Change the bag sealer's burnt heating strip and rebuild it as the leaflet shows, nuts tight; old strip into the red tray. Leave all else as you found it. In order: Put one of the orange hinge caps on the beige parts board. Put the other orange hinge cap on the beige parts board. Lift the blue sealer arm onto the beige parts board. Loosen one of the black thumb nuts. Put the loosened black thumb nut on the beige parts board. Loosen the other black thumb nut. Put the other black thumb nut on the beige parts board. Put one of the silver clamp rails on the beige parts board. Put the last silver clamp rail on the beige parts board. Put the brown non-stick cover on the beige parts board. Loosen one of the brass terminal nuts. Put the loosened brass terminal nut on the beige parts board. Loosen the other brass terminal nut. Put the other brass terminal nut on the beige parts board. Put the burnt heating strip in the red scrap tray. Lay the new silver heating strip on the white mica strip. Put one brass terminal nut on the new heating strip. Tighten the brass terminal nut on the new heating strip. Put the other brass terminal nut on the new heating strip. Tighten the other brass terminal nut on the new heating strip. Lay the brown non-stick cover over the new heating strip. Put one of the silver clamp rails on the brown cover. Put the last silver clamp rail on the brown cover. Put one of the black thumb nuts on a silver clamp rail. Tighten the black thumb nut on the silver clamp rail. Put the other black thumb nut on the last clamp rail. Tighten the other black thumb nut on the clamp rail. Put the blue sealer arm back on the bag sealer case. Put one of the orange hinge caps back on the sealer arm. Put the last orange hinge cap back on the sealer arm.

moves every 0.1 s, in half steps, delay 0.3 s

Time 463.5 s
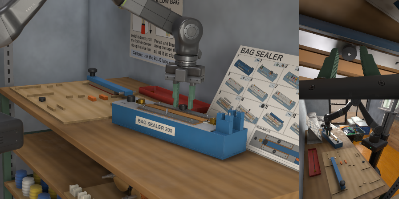C514 R525594615500600500596500472035e448483612

R498500499500390500500
R498498499500390500500
R496498501500390500500
R496498501500390500500
R498498499500392498500
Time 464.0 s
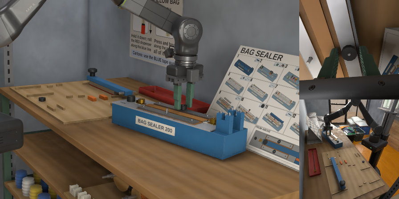C514 R525594615500600500572500570035e447483612

R498498499500392498500
R498498500500390500500
R498498500500390500500
R498498499500390498500
R498496499500390498500
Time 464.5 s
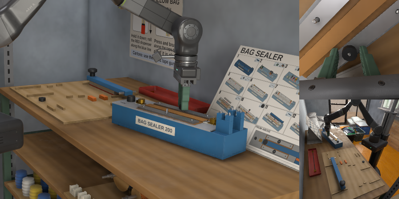C514 R524594615500600500475500597035e447483611

R496496501498390500500
R496498501498392500500
R498500500500392500500
R498498499502390500500
R498498499502390500500
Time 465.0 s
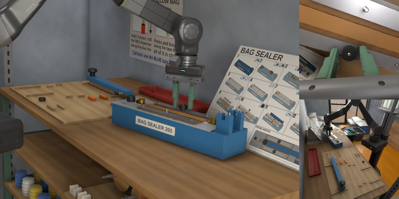C514 R524594615500600500403500525035e448483612

R498496500500390498500
R498498500500390498500
R496498501500398500465
R498498499500438500500
R498498500
